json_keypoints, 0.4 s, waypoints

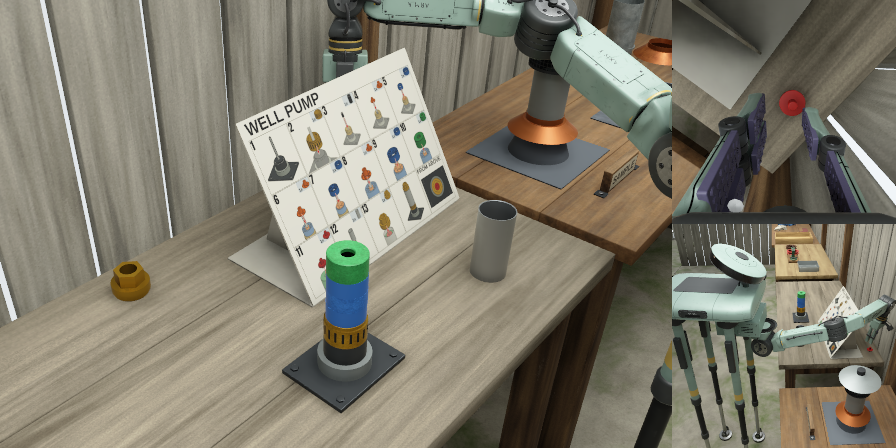R 803 238 94, -13 10 -99, 66 75 -1, 32. Base. Camera -182 1095 740, 63 -54 -56, -64 -77 2
{"arm": {"points": [818.8, 225.4, 212.8, 786.2, 218.3, 94.6, 820.6, 257.7, 94.3]}, "base": [0.0, 0.0, 0.000]}

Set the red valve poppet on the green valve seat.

{"arm": {"points": [825.1, 232.4, 187.7, 791.7, 229.4, 69.5, 829.7, 265.3, 69.4]}, "base": [-0.1, 0.1, 0.000]}
